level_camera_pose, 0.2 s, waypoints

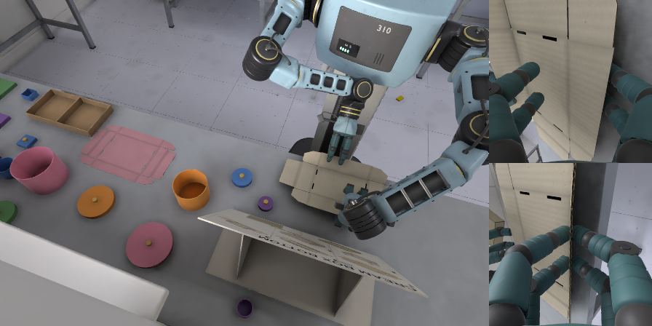R 284 741 522, -23 73 -64, 25 68 69, 0, tips 19 -5 131, 19 7 131, -19 6 130, -19 -6 130. L 293 742 359, 21 82 53, -29 57 -77, 60, tips 18 38 131, 19 -38 131, -19 -38 131, -19 38 131. Base. Camera 781, -1 82 57, 100 1 0
R571685381477573436525568569000t500500500i500500500m500500500r500500500 L573685340521582553471557423060t500500500i500500500m500500500r500500500 B500500500

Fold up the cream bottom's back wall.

R571686380479578441526563573000t500515492i500477486m500479488r500520489 L574685341520582554471558424060t500499500
